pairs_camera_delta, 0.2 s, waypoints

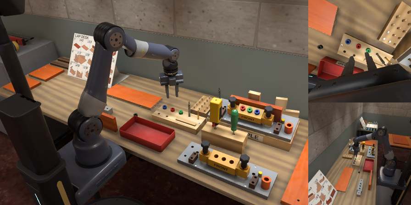R 91 -39 1432, 9 83 55, 99 -14 5, 34. Base. Camera 899, -9 -83 -55

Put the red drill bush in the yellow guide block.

position x=+0 y=+31 z=+29 rotation rx=+0.1 ry=-2.6 rz=-2.0 | base forward=+0 left=+0 turn_left=+0.0
